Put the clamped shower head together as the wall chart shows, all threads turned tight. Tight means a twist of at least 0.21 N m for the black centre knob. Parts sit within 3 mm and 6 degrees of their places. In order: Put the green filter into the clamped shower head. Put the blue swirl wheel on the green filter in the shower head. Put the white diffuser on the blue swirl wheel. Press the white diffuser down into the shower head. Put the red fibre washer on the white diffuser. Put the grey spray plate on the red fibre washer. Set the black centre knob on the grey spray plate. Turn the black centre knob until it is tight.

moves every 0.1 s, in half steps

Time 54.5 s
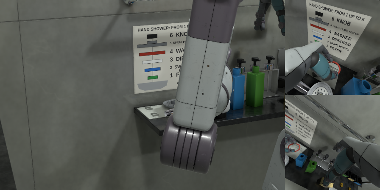C517 R612563658500600500462500592119t521486652i530630654m506630655e724546598 L552608645538571559584500445028t522474653i522409655m509444579e525600490

L535470412500496500500e526496424
L532476422
L526480435
L521490452
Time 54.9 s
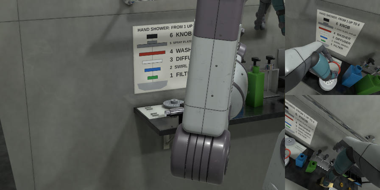C517 R612563658500600500462500592119t521486652i530630654m506630655e724546597 L558603629537571560585500447028t522474653i522409655m509444579e530599476

L514498467500498500500
L506508483
L503512494
L501512502e490500499
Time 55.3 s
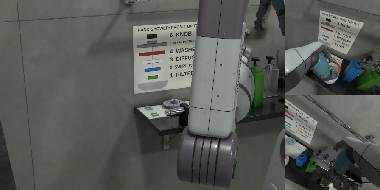C517 R612563658500600500462500592119t521486652i530630654m506630655e724546597 L560603624536571560585500448028t522474653i522409655m509444579e532598471

L499512503e491500500
hold
hold
hold
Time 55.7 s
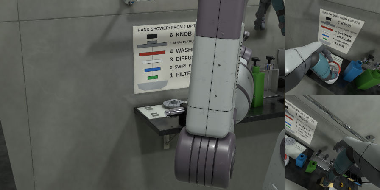C517 R611563658500600500462500592119t521486652i530630654m506630655e724546598 L560605625536571560585500448028t522474653i522409655m509444579e531598471

L499504498497500502500
L499510498495500503500
L497520499493500504500
L497530499495500503500
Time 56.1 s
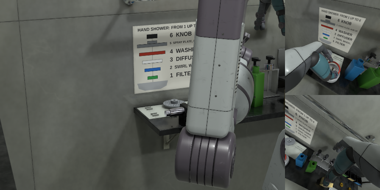C517 R612563658500600500462500592119t521486652i530630654m506630655e724546597 L559608624535574557585500448028t522474653i522409655m509444579e531598472

L499532498497500502500
L502530499
L500522500
L500518500
